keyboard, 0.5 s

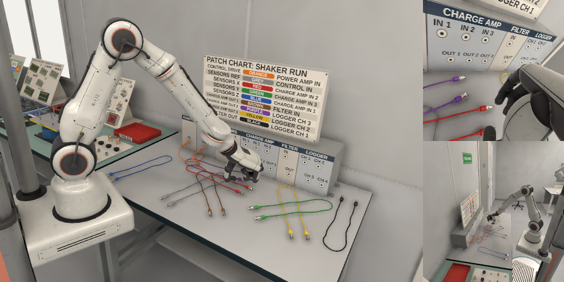R 140 650 1062, -4 98 18, 97 -1 26, 29, tips 23 32 155, 23 102 156, 9 62 105, -14 57 94, -30 55 84. Base. Camera 705, 1 41 91, 100 -3 0

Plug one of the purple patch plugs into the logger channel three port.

> d3 f15 w21 i6 e3 j1 x1
